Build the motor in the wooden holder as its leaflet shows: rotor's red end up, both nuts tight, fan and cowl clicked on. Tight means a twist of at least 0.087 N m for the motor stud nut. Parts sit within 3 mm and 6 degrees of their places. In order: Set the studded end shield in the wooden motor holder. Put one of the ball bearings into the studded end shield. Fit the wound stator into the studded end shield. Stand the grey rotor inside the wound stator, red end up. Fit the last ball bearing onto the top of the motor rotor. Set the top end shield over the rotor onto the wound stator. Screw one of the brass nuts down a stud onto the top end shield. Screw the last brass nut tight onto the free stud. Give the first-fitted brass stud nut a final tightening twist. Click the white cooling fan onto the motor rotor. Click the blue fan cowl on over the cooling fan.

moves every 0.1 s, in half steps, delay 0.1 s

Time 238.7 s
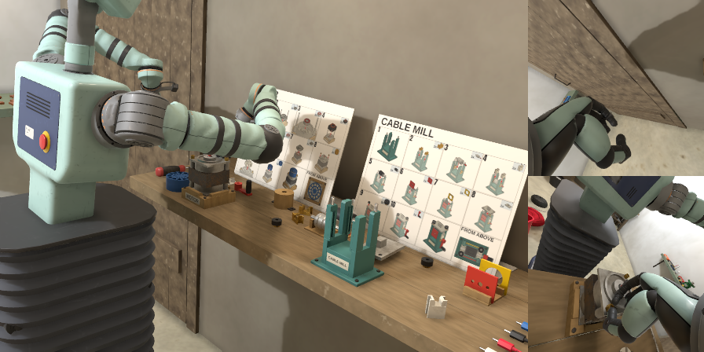C519 R480623649501600499401501511002t514528591i517547592m506538553e505592581 L415617733500600500514500401009t515476591i514445592m505464562e350541700

R503500497503616501500
R502500495503616501500t503511495i500490494
R502500495501614502500e481558460
R500500494501606502500
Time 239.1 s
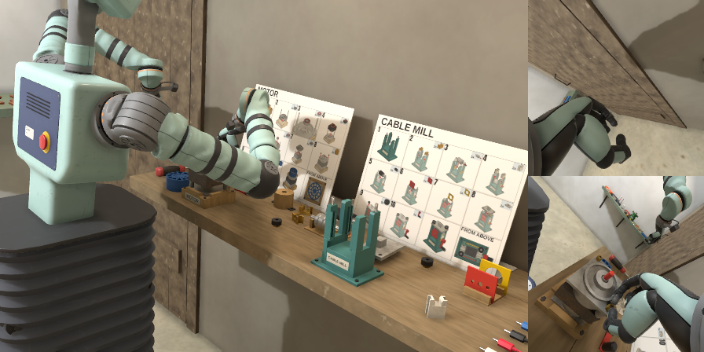C519 R481623649501600499445501583002t514528591i519547592m506538553e504609568 L415617733500600500514500401009t515476591i514445592m505464562e350541700

R498498494503566501500
R498498496503524501500
Rt504510495i496490494
Rt505508495i496492494
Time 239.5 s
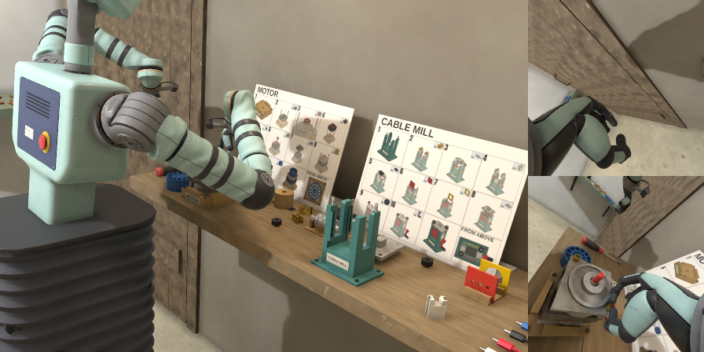C519 R481623649499600500482500598000t514529590i521545592m506538553e502615565 L415616733500600500514500401009t515476591i514445592m505464562e350541700

Rt504505497i496494496
Rt504507496
Rt501504498i500497498
R500496496t498501500i502500500
